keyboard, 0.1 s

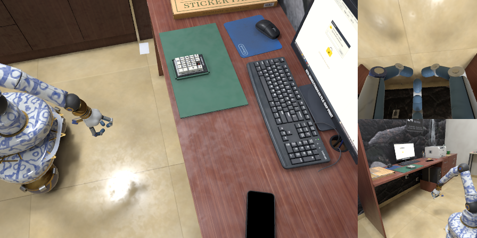R -408 1260 735, 33 94 5, 38 -19 91, 19, tips 0 -18 132, 15 9 132, -15 9 132. Base. Camera 1672, -4 85 52, 100 4 0

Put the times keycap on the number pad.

> d2 f23 s4 i1 e4 j1 thumb 0 -1 1 index 0 0 1 middle -1 0 1
